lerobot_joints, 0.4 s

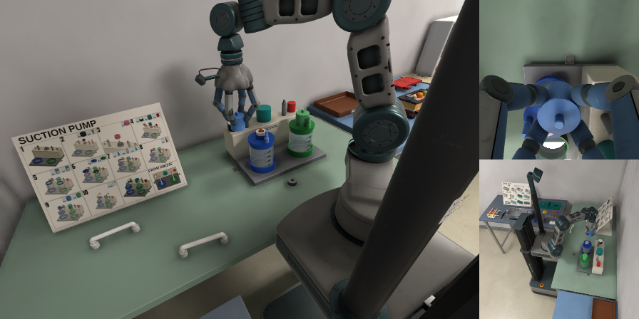R joints 47 -87 12 88 0 79 85, 464 126 229, 1 1 -100, 71 -70 0, 39, tips 0 -29 156, 29 0 156, 0 29 157, -29 0 156. Torso joints 585. Base. Camera -130 376 534, 75 -30 -59, -43 -90 -9
{"j1.pos": 46.5, "j2.pos": -86.9, "j3.pos": 12.1, "j4.pos": 87.9, "j5.pos": -0.1, "j6.pos": 79.5, "j7.pos": 85.1, "grip.pos": 24, "thumb_x.pos": 0.0, "thumb_y.pos": -28.8, "thumb_z.pos": 156.4, "index_x.pos": 29.1, "index_y.pos": 0.0, "index_z.pos": 156.3, "middle_x.pos": 0.0, "middle_y.pos": 28.7, "middle_z.pos": 157.1, "ring_x.pos": -28.6, "ring_y.pos": 0.0, "ring_z.pos": 156.4, "t1.pos": 584.7, "forward.pos": 0.0, "left.pos": 0.0, "turn_left.pos": 0.0}

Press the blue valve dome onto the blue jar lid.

{"j1.pos": 53.8, "j2.pos": -87.7, "j3.pos": 5.3, "j4.pos": 95.7, "j5.pos": 0.2, "j6.pos": 79.1, "j7.pos": 78.4, "grip.pos": 15, "thumb_x.pos": 0.0, "thumb_y.pos": -8.4, "thumb_z.pos": 146.5, "index_x.pos": -1.3, "index_y.pos": 0.0, "index_z.pos": 140.0, "middle_x.pos": 0.0, "middle_y.pos": -4.3, "middle_z.pos": 139.3, "ring_x.pos": 1.9, "ring_y.pos": 0.0, "ring_z.pos": 140.0, "t1.pos": 584.6, "forward.pos": 0.0, "left.pos": 0.0, "turn_left.pos": 0.0}
